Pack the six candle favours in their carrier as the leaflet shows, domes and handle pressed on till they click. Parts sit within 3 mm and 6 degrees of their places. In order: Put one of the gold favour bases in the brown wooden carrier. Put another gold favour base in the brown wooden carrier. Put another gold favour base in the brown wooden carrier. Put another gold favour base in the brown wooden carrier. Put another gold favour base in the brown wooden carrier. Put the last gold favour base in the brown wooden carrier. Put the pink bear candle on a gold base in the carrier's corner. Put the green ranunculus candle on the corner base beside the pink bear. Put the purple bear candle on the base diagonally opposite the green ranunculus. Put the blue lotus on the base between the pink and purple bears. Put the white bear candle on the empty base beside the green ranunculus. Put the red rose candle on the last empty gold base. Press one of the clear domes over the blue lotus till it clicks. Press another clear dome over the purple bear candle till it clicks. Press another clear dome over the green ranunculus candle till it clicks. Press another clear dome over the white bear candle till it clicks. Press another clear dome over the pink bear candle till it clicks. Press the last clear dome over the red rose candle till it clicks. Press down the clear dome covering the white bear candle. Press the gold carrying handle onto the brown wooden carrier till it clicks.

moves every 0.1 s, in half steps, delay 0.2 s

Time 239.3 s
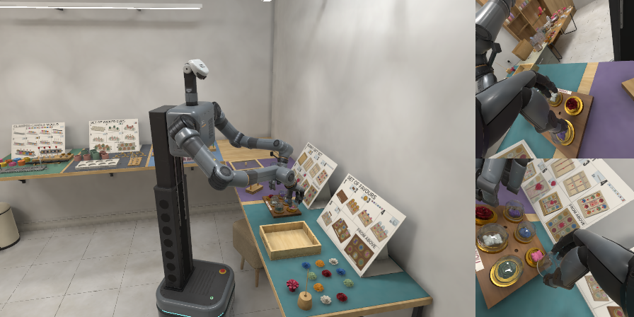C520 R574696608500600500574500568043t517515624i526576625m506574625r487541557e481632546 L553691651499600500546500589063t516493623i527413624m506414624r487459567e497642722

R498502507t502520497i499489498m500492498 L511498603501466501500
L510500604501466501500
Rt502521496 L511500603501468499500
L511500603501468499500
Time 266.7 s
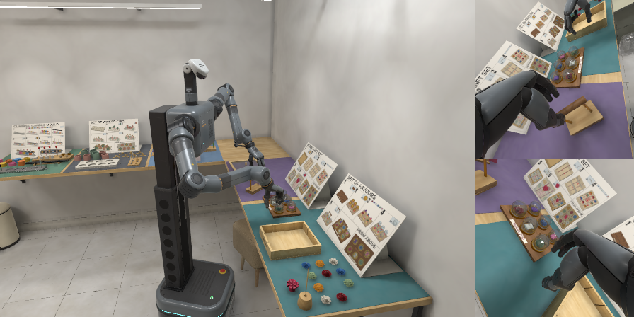C520 R544688591499600500581501558059t516509624i527584625m506584625r487540567e453630525 L526679683500600500425500566038t517481623i526426625m506426624r487460567e479570757

L496506498
L492512497
L490518495
L492522497501502499500
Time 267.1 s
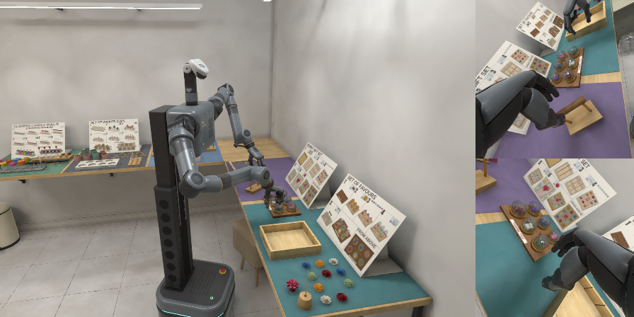C520 R545688591499600500581501558059t516509624i527584625m506584625r487540567e453630525 L525679683500600500425500566038t517481623i526426625m506426624r487460567e480570757

L496526498
L499526499t500497500i500503500m500502500
L500522500t500495500i500505500m500505500
L500516500
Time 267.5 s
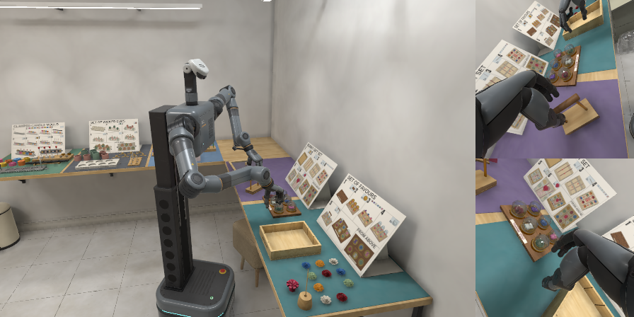C520 R544688591499600500581501558059t516509624i527584625m506584625r487540567e453630525 L523684682500600500425500567038t517481623i526426625m506426624r487460567e483573757

Lt500496500i500505500m500505500
Lt500496500i500505500m500505500
Li500505500m500505500
Lt500496500i500505500m500505500
